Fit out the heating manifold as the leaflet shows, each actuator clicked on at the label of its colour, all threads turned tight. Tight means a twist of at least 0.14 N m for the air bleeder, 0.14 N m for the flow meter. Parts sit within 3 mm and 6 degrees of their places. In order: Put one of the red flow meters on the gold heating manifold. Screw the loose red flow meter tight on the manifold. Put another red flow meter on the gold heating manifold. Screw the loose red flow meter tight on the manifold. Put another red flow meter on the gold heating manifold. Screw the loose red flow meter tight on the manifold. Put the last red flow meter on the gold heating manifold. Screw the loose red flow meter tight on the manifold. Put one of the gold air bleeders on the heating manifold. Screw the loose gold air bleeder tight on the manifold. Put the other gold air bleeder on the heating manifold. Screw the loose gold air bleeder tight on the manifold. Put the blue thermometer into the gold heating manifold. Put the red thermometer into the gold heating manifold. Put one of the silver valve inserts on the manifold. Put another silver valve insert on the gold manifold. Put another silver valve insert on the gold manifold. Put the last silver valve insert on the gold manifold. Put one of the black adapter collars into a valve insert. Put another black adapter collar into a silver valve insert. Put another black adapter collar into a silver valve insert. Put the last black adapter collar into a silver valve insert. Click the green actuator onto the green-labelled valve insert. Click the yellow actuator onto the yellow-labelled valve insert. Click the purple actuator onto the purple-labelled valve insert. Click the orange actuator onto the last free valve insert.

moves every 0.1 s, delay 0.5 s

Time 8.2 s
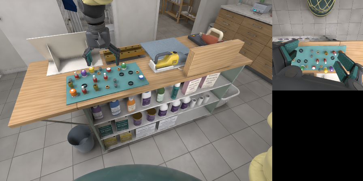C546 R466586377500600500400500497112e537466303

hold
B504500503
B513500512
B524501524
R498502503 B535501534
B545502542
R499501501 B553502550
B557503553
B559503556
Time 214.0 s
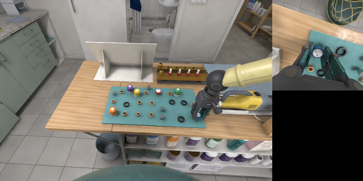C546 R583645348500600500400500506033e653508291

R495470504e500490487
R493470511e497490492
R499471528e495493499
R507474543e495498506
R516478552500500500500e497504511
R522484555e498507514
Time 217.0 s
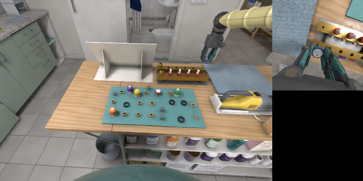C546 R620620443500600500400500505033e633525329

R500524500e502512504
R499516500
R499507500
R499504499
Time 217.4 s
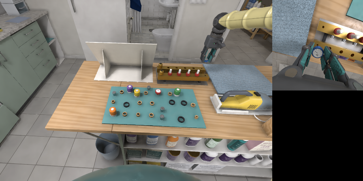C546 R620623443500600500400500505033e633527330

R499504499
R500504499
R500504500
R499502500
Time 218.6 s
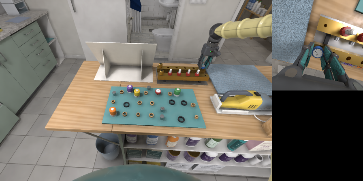C546 R620634443500600500400500505033e633531332

R499504500500500500510
hold
hold
hold
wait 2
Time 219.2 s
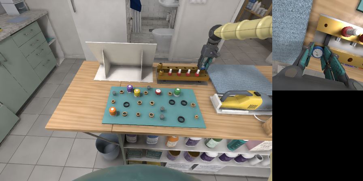C546 R620637443500600500400500505034e633532332

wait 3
R500498499
hold
R499499500
hold
R499498500
R499488499
R499477499
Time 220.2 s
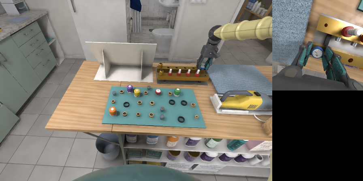C546 R620637443500600500400500505043e633532332

R497469498e502488492
R492467496500500500509e502486491
R482472489e501481489
R470480481e500478488
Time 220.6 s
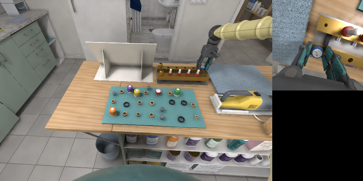C546 R620636443500600500400500505043e633531332

R457487474e498477488
R448492470e495477489
R445497467e493479491
R445501466e491480493
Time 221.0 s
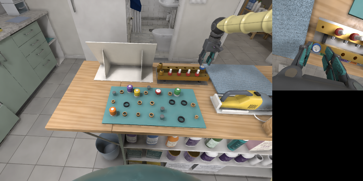C546 R617623441500600500400500505051e634524328

R446502466e488481496
R445503467e486483498
R444503467e484484500
R445503467e481484502
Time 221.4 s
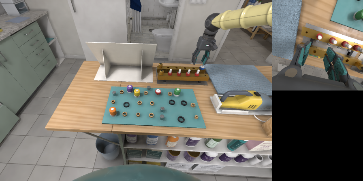C546 R598618430500600501400500505052e632514323

R449504469e480485503
R452507471e479488505
R457509474499499501500
R462511477
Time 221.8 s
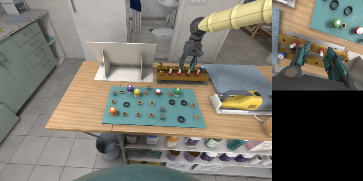C546 R574619415501600501400501505052e626505322

R468513480
R474515484e484499509
R481517489e488503510
R487518492e491504509
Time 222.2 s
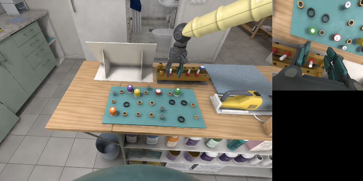C546 R552622401501600500400501505052e616499324

R493515495e494505508
R497510498e498504505
R499505500e499503503
R500502500
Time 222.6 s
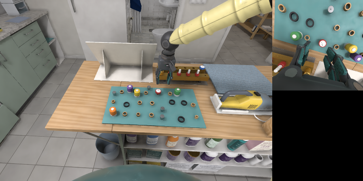C546 R539628394500600500400500504052e608498328

hold
hold
R500505499
R500512498
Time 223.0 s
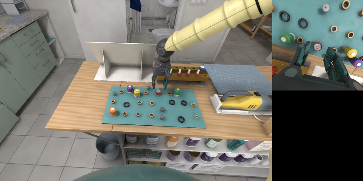C546 R536634392500600500400500504052e606500330

R499515499
R499515500
R499513499e497506506
R500511499e499506505
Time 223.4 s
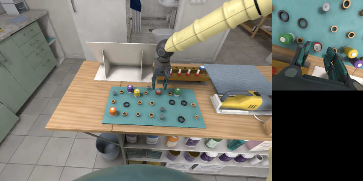C546 R537635392500600500400500504052e606500331

R500509500e499505504
R500507500501500500460e498503503
R500503500501500500460
R500500499500500500460
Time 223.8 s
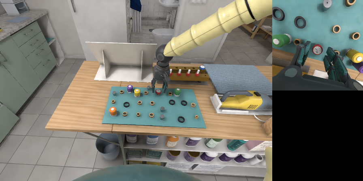C546 R536642391500600500400500504052e604503334

R500500500500500500467
R499500500
hold
hold
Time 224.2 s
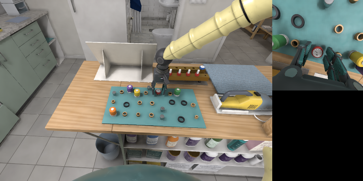C546 R536645391500600500400500504033e603504335

R500489500
R500478500
R505471501
R512471504e518492484
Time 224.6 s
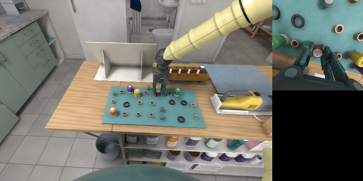C546 R536645391500600500400500504033e603504335

R526472510e527498483
R540475516e533501481
R549479519e535505482
R554483520e534508483
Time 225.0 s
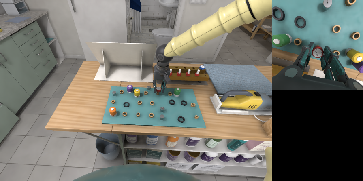C546 R537637392500600501400500504033e605500331

R556487522e531510485
R557490523e528512487
R557491522e525513488
R556491521e522513490
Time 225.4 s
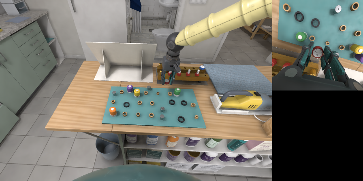C546 R553626398500600500400499504033e619501323

R553492520500499499500e518512492
R549493519e515511495
R544495518e512511497
R539496516e510510498
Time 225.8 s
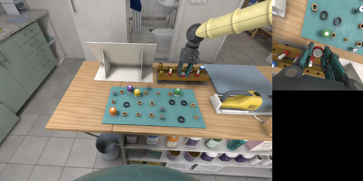C546 R578621407499600500400499504033e633506316

R534498513e508509499
R530499511e506508500
R524501510e504508501
R519503508e503507502
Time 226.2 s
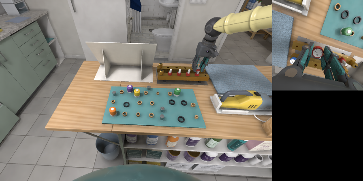C546 R601617416499600500400499503033e640512313

R513505505e502505502
R507505503e501504502
R503503501
hold
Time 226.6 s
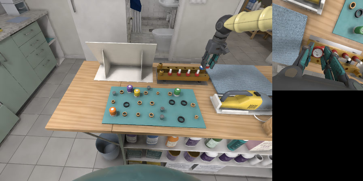C546 R614617421499600500400499503033e643516313

hold
hold
R499509499
R499520499
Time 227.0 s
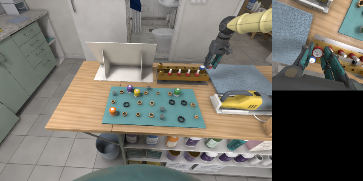C546 R619619423500600500400500503033e644518313

R500525500
R500523500
R499515500e502508504
R499508499
R499504499
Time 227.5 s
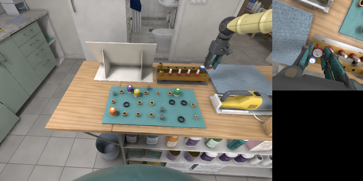C546 R619622423500600500400500503033e644519315

R499504499
R499504500
R500503500
R500504500
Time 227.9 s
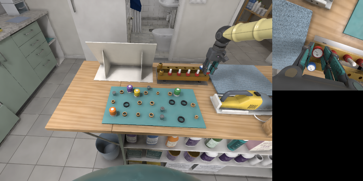C546 R619631423500600500400500503033e644522317

hold
hold
hold
R499502499
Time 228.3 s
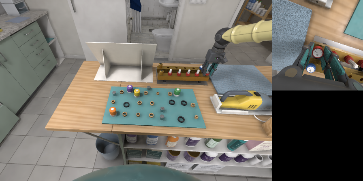C546 R619633423500600500400500503033e644523317

R499506499
R499507500
R499504500499500500510
hold
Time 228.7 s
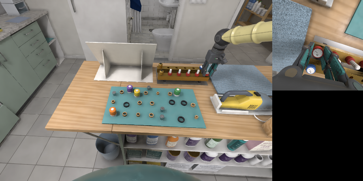C546 R619634422500600500400500503033e644523317

R499500499
hold
hold
hold
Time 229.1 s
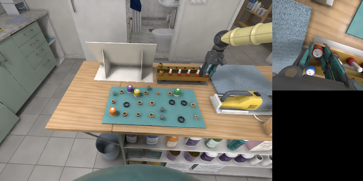C546 R619637423500600500400500503033e644524318

R499488500
R499475500e502491491
R499464499e502488489
R497461498500500500495e500485489
R487466497e497484492
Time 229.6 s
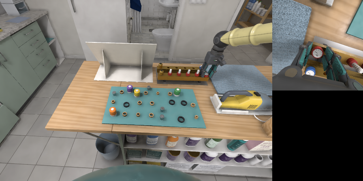C546 R619637423500600500400500503043e644524318

R474476494500501500500e493484496
R459487490e488484500
R447494486e484483504
R440501483e480484507
